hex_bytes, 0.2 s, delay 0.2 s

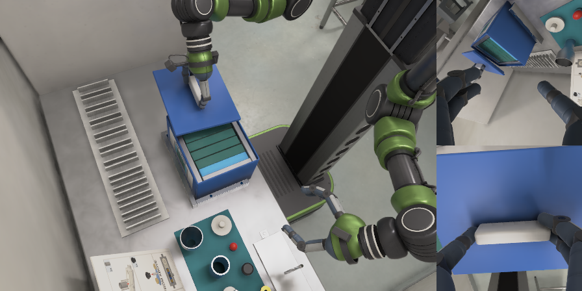R 7 764 549, -5 100 -4, -38 2 92, 79, tips 0 -47 145, 12 45 147, -12 54 147. L 237 700 202, -57 56 59, -47 36 -80, 74, tips 0 46 146, 12 -45 147, -12 -45 147. Base. Camera 1823, 8 89 45, 100 -9 0

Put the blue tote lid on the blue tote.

7F96138268148167E47DF80080080080080080080080080080080080080080080067F800800800800800800800800800800800800
